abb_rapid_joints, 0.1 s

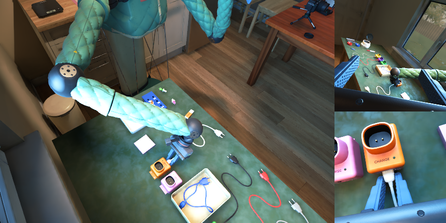R joints 83 55 -109 92 -115 90 145, 763 -524 20, -11 -50 -86, -98 20 0, 19. L joints 33 19 -10 143 -129 74 23, 612 72 506, 64 -76 -7, -73 -64 24, 110. Torso joints 674. Camera 1000 -827 914, -39 45 -80, 75 66 1
T_ROB_R: MoveAbsJ [82.9,55.5,-109.3,92.2,-115.0,89.7,144.9], vmax, fine, tool0;
T_ROB_R: g_MoveTo 19.1;
T_ROB_L: MoveAbsJ [33.3,19.2,-10.2,143.1,-128.6,73.8,23.1], vmax, fine, tool0;
T_ROB_L: g_MoveTo 110.0;
Set_torso [673.9];

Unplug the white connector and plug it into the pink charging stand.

T_ROB_R: MoveAbsJ [82.7,54.1,-108.6,92.5,-114.1,90.1,145.9], vmax, fine, tool0;
T_ROB_R: g_MoveTo 8.8;
T_ROB_L: MoveAbsJ [33.2,19.3,-10.0,143.1,-128.5,73.7,23.1], vmax, fine, tool0;
